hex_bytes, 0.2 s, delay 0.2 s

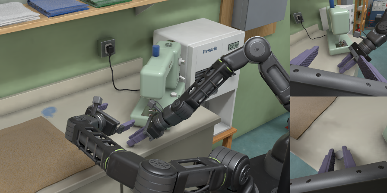R -49 910 1269, -73 67 16, 21 0 98, 23. L -93 737 1185, 40 33 86, 82 28 -49, 110. Camera 935, 0 49 87, 100 -1 0

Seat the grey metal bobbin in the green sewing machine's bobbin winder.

8BF80573F7F980A822FFF800800800800800800000
